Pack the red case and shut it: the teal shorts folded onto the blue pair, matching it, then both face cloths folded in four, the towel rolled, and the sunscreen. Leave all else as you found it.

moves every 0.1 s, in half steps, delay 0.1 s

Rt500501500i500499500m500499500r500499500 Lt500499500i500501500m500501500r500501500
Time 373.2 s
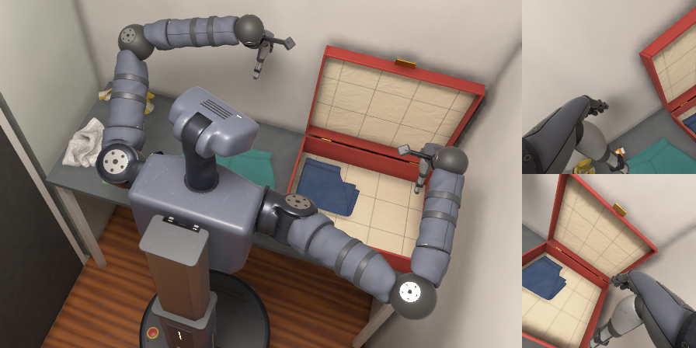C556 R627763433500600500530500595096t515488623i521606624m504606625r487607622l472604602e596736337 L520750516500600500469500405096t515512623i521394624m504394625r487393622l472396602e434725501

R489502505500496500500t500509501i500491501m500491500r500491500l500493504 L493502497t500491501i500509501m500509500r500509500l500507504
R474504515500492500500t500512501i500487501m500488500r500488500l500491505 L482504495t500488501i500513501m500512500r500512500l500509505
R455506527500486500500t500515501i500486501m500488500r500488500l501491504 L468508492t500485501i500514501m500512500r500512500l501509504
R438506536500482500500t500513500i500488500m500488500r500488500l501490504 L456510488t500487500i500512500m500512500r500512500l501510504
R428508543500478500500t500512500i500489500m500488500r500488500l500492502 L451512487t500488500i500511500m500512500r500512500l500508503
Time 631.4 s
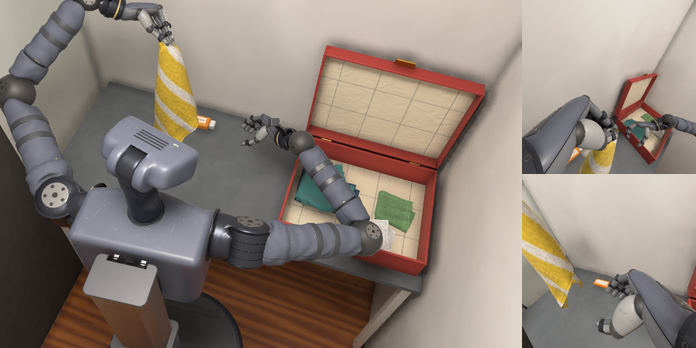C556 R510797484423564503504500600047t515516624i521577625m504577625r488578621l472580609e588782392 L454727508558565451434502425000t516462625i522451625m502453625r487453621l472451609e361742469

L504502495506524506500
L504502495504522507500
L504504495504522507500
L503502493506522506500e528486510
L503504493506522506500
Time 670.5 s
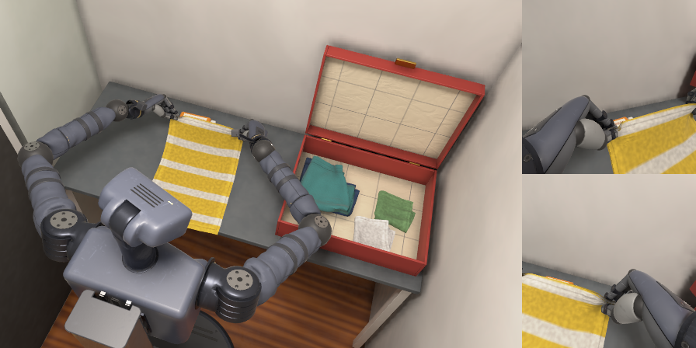C556 R508841517455583533530479593000t514540625i521551626m505551625r488547622l473549609e560805407 L447841536569572495470521407000t517460625i522451625m502453625r487453621l472451609e358798455

R498520494511502488500t505534483 L497520492513498498500
R497524492513504487500 L497524488516498499500
R496524491514504486500 L497524485518500498500
R496522491515504483500 L495522484519500497500
R494520487516504485500 L494522480518500495500
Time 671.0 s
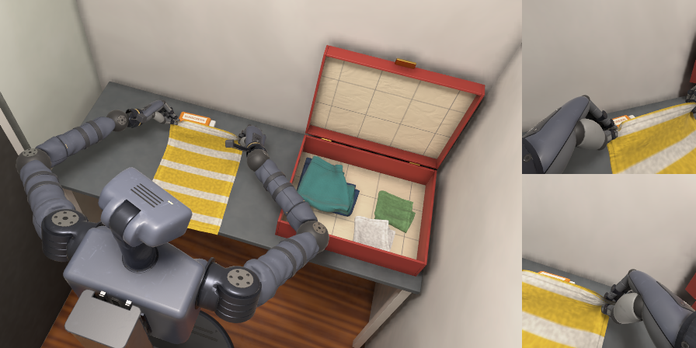C556 R507846516466583543529465589000t514540625i521551626m505551625r488547622l473549609e559814404 L447846534570571505471534411000t517460625i522451625m502453625r487453621l472451609e355806450

R492520484514504486500 L493520478518498495500
R492518481514504486500 L493518476518498495500
R491516479517504486500 L492516474519500497500
R490516478517504486500e492536477 L491516472519500497500
R492516477514504486500 L491514472520498494500
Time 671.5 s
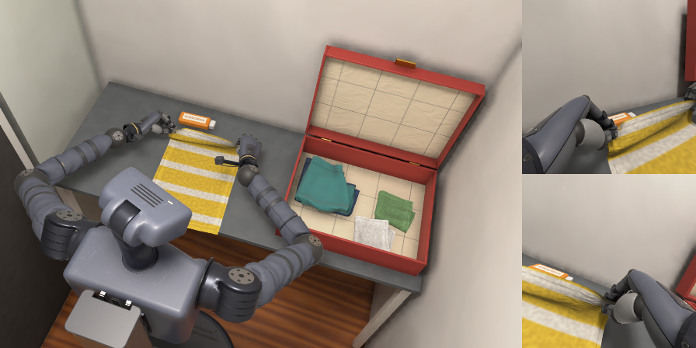C556 R506851511479580556526449582000t514540625i521551626m505551625r488547622l473549609e556825398 L445851528572567518473551418000t517460625i522451625m502453625r487453621l472451609e353821439

R492514477516506487500 L493514471520498494500
R491514475518506488500 L491514472518500495500
R490514473518504488500 L490512471518500495500
R491514472516504487500 L490512471518498495500
R493510478513504491500 L491510475517498496500
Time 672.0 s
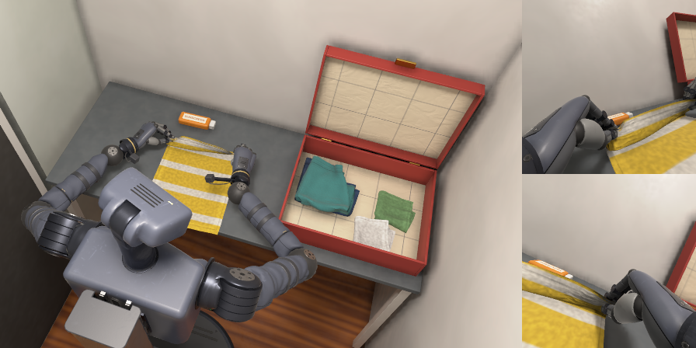C556 R504855505492572569523434572000t514540625i521551626m505551625r488547622l473549609e553834391 L443855520575559530477566428000t517460625i521451625m502453625r487453621l472451609e358841422

R495506484510504493500 L493506483512500497500
L497504492
hold
R500500500
hold
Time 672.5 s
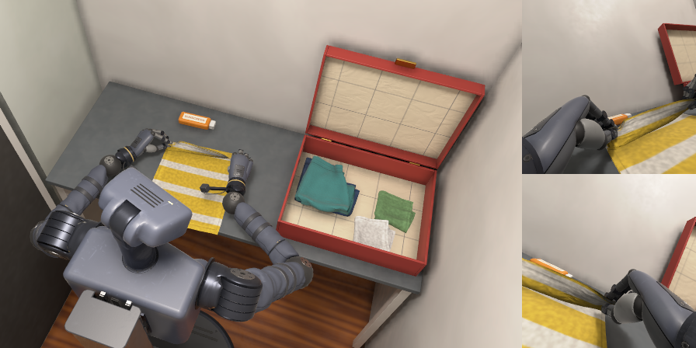C556 R503856502496568573521429567000t514540625i521551626m505551625r488547622l473549609e551837389 L442856517576556534478571433000t517460625i521451625m502453625r487453621l472451609e362846416

L500498500
R502492503 L499490503498500501500
R503484508496500501500 L502482506497500502500e475472521
R503476512494500502500 L505474511494500502500e467460534
R505474516492500503500 L505470516492500503500e465452542
R508474519492500503500 L505472518492500503500e470448546
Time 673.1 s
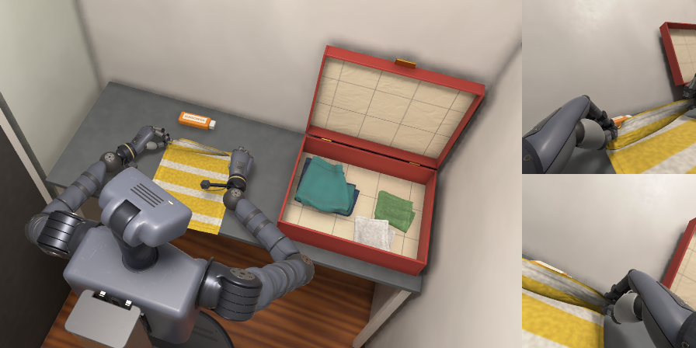C556 R503852504495570571522432569000t514540625i521551626m505551625r488547622l473549609e553834392 L443852519575558532478568430000t517460625i521451625m502453625r487453621l472451609e355838423

R507478522492500503500 L506478520492500503500e478448546
R508486523491500501500 L507484524492500503500e486452545
R508488526491500501500 L507488529492500503500
R510490529492500503500 L508492531492500503500
R511492531492500503500 L509494532491500504500
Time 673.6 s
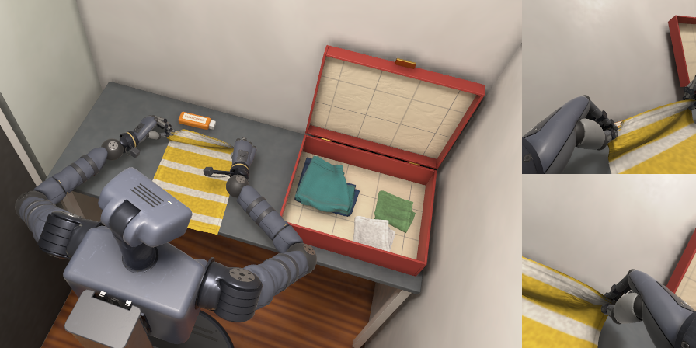C556 R505848511494576565523438575000t514540625i521551626m505551625r488547622l473549609e553828398 L444847526574562528476562425000t517460625i522451625m502453625r487453621l472451609e353826435

R513496530492500503500e498476526 L511494531492500503500
R510498529494500502500e497476524 L509498532494498502500
R509504528 L510508529
R508510526498500501500 L508512526498500501500
R509510521 L506512520
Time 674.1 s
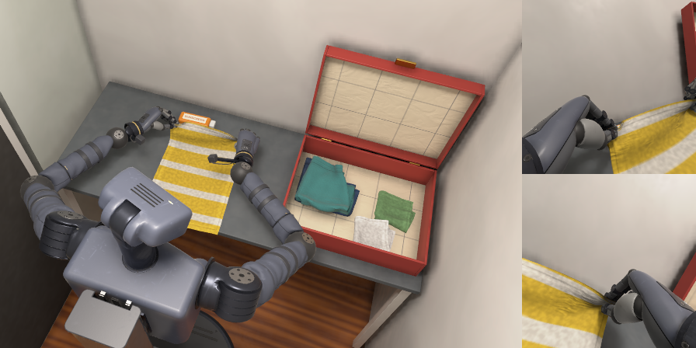C556 R508848519492579561524442578000t514540625i521551626m505551625r488547622l473549609e551824404 L447848534572564525476558422000t517460625i522451625m502453625r487453621l472451609e358823442

R505508516 L504510517
R503504508
hold
hold
L500500500
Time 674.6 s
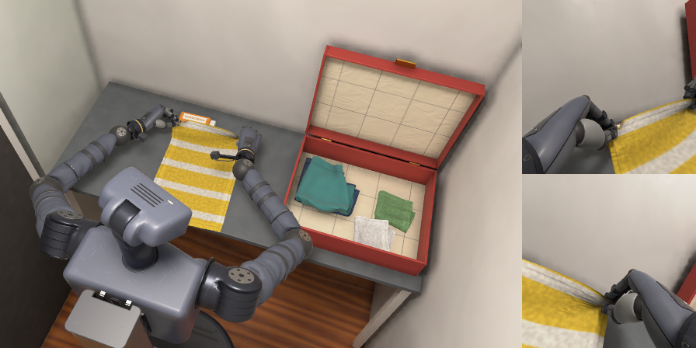C556 R509849522492579561525443578000t514540625i521551626m505551625r488547622l473549609e550824405 L448850537572565524475557422000t517460625i522451625m502453625r487453621l472451609e361825442

hold
R501502497502500499500 L501500497503500501500
R499502491503500498500 L498498489506500498500
R496500486508502497500 L495498482509500496500
R495500482509502496500 L492500477514500496500
R493502478511500495500 L492498474518502495500
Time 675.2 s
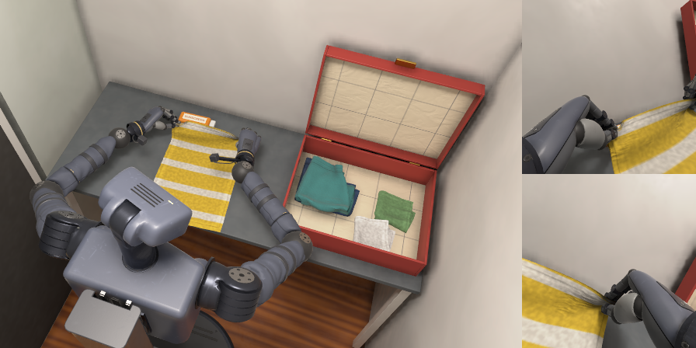C556 R508850520494577564524439576000t514540625i521551626m505551625r488547622l473549609e550827402 L447849534573562528476562425000t517460625i522451625m502453625r487453621l472451609e361831437

R495500477512500497500 L492498474517500493500
R493502476511500498500 L491500472516500495500
R492500477509500496500 L491500472516500495500
R494500480509500496500e505512485 L490500478514500496500
R495500484508500497500 L493500483509500496500
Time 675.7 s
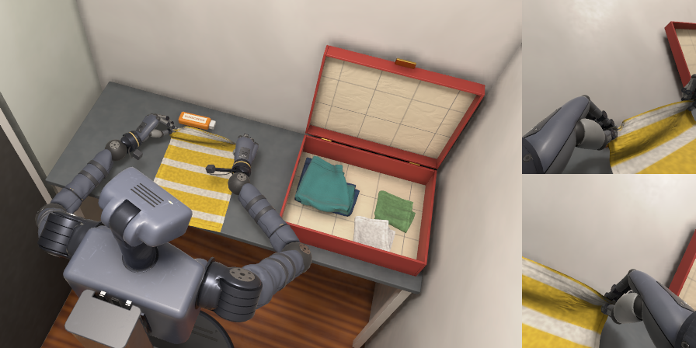C556 R506850514496570571522431569000t514540625i521551626m505551625r488547622l473549609e550832396 L445849527576553537479574436000t517460625i521451625m502453625r487453621l472451609e366843425

R498500489504500499500 L495500489508500497500
hold
hold
hold
L500500500
hold
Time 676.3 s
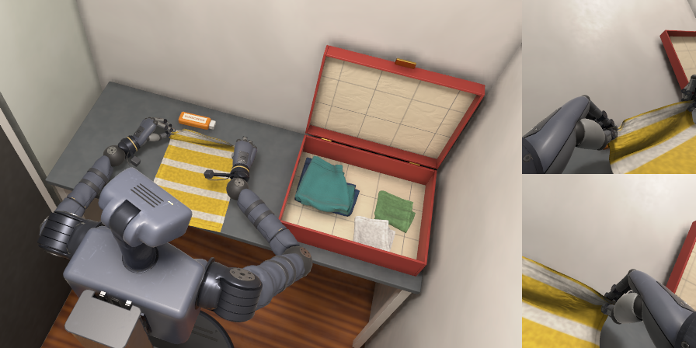C556 R506850512497568573522429567000t514540625i521551626m505551625r488547622l473549609e551833395 L444849526577550539481577439000t517460625i521451625m502453625r487453621l472451609e367846422

hold
R498502497 L498500497
R496504491 L496502491
R495506484499502498500 L495506484499498503500
R494510480 L494508480499496503500
R491514479498502497500 L493510478499496503500
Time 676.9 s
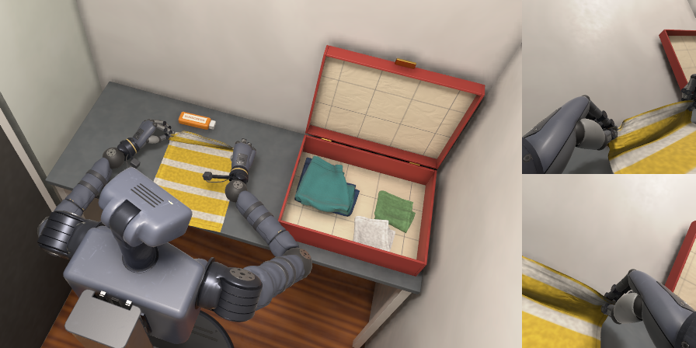C556 R505851509498569573522429567000t514540625i521551626m505551625r488547622l473549609e551834394 L443850523576552540480576439000t517460625i521451625m502453625r487453621l472451609e365846420

R493516478498504497500 L494512480499496503500
R492516481498504497500 L495514482499496506500
R492518481498502497500 L495516482496494508500
R493520483496502498500 L496518483496494508500
R495520484496504498500 L496518483497494509500
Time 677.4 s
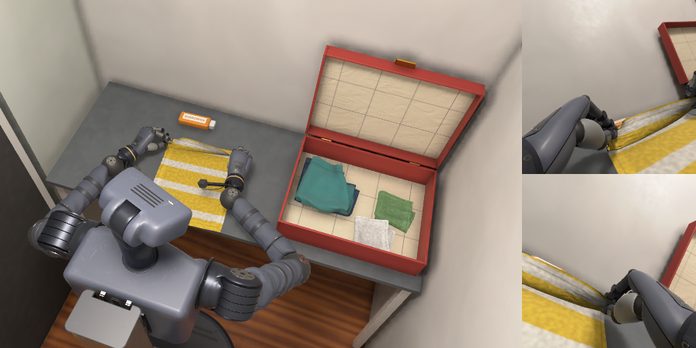C556 R503856504502571571522431569000t514540625i521551626m505551625r488547622l473549609e549837391 L442854518571557542480574436000t517460624i522451625m502453625r487453621l472451609e359844416

R495518489496504498500 L496516486497494507500
R497516492 L496512491498494504500
R499510496e503498501 L499510496498496504500
hold
L498500501
